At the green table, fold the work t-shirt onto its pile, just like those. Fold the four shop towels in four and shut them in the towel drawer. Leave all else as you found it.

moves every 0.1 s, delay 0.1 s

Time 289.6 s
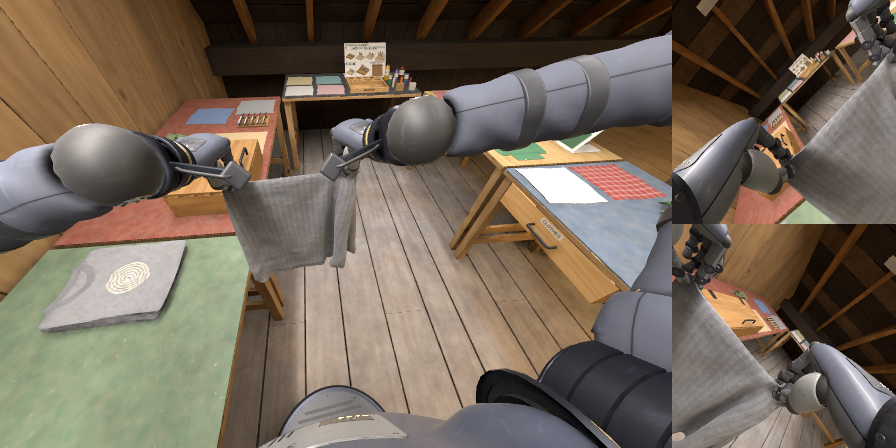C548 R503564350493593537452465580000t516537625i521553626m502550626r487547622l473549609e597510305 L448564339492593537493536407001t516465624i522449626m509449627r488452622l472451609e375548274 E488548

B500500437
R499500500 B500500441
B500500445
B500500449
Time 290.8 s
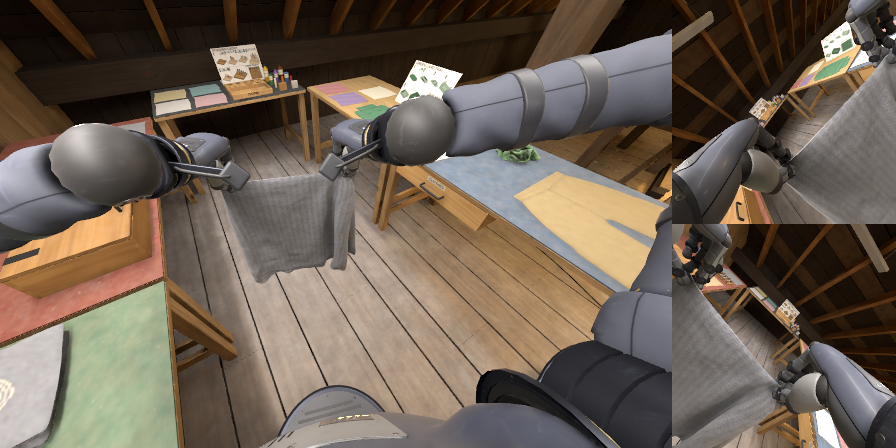C548 R502564350493593537452465580000t516537625i521553626m502550626r487547622l473549609e597510306 L448564339492593537493536407001t517465624i522449626m509450626r488452622l472451609e375548274 E488548

R499499499 B500500495
B503500498
B512500500
B525500501
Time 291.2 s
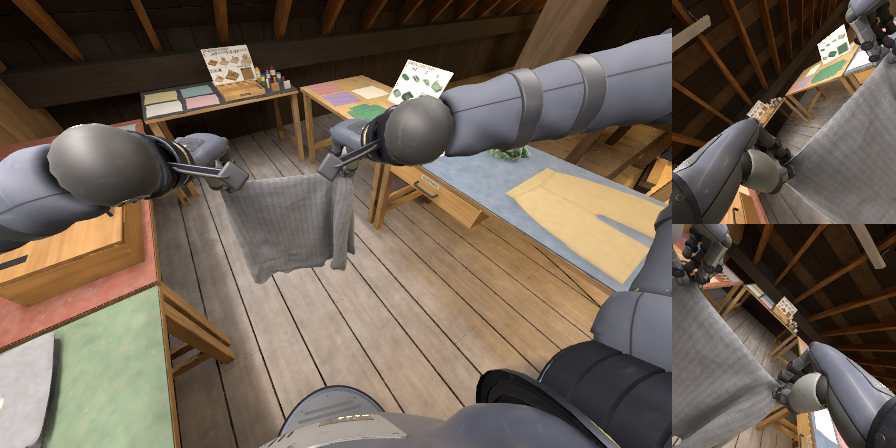C547 R502564350493593537452465580000t516537625i521553626m502550626r487547622l473549609e597510306 L448564339492593537493536407001t517465624i522449626m509450626r488452622l472451609e375548274 E488548

B537500501
B548500500
B556500500
B562500500
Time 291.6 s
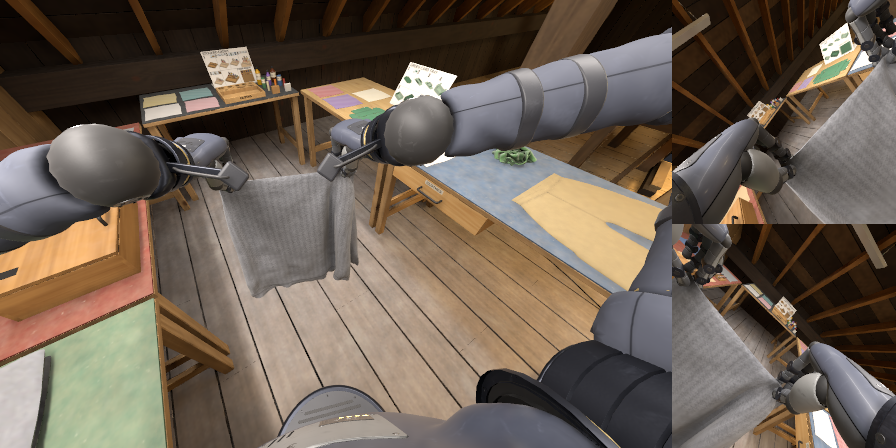C547 R502564350493593537452464580000t516537625i521553626m502550626r487547622l473549609e596510309 L448564339492593537493536407001t517465624i522449626m509449627r488452622l472451609e374548277 E488548

B565500501
B566500500
B564500500
B559500500
